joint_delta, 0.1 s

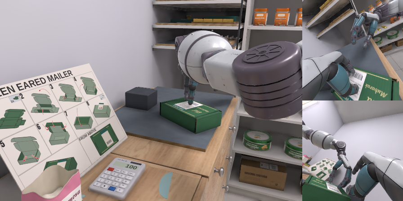R joints 18 43 -9 106 139 -25 -91, 672 -236 157, 61 62 -49, 39 30 87, 27, tips 21 25 154, 22 91 155, 9 55 93. L joints 83 21 -73 83 75 -58 -17, 743 -117 104, 0 1 -100, -31 95 1, 38, tips 22 -29 153, 30 -88 155, 6 -87 154. Torso joints 513. Base. Camera 466 859 422, 40 -86 -31, -90 -43 1

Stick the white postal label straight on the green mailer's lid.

R500498501499501497500503t500497500i500502500m500500500 L489498499493495512492501t500500500i500500500m501500501
